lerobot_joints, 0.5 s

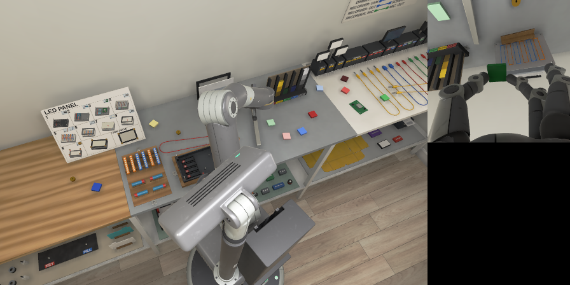R joints 7 29 -54 118 -75 -44 9, 511 -438 222, 60 -28 -75, 52 85 10, 36, tips 0 -33 176, 30 101 173, 0 26 178, -30 101 173. Torso joints 794. Base. Camera -167 292 1334, 43 -33 -84, -61 -79 0
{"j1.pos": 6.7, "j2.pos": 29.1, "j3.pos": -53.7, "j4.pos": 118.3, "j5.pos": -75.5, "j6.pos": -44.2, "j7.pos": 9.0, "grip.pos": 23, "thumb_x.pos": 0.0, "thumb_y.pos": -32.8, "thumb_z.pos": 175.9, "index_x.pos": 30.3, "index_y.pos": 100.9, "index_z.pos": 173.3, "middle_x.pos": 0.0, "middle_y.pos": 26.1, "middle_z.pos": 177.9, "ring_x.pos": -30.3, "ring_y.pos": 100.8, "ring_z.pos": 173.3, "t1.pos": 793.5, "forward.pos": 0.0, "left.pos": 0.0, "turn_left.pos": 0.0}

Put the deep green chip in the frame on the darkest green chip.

{"j1.pos": 29.4, "j2.pos": 34.2, "j3.pos": -46.6, "j4.pos": 113.0, "j5.pos": -50.8, "j6.pos": -67.5, "j7.pos": -9.7, "grip.pos": 14, "thumb_x.pos": 0.0, "thumb_y.pos": -27.9, "thumb_z.pos": 174.9, "index_x.pos": 30.3, "index_y.pos": 100.5, "index_z.pos": 173.5, "middle_x.pos": 0.0, "middle_y.pos": 19.0, "middle_z.pos": 176.0, "ring_x.pos": -30.3, "ring_y.pos": 100.5, "ring_z.pos": 173.5, "t1.pos": 793.5, "forward.pos": 0.0, "left.pos": 0.0, "turn_left.pos": 0.0}
